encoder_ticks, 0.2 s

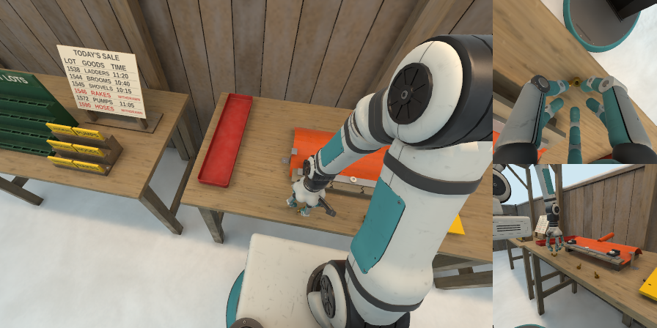R joints -11 21 144 -1 15 -68, 363 58 54, 0 0 -100, 18 98 0, 41, tips 0 -29 147, 27 -9 146, 17 23 147, -16 22 147, -27 -9 147. Torso joints 751. Base. Camera 10 201 833, 52 10 -85, 20 -98 0
1924,2282,3684,2039,2224,1272,41,0,-29,147,27,-9,146,17,23,147,-16,22,147,-27,-9,147,751,0,0,2048

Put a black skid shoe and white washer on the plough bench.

1935,2219,3644,2041,2329,1236,55,0,-37,147,35,-12,146,22,30,147,-22,30,147,-35,-12,147,751,0,0,2048
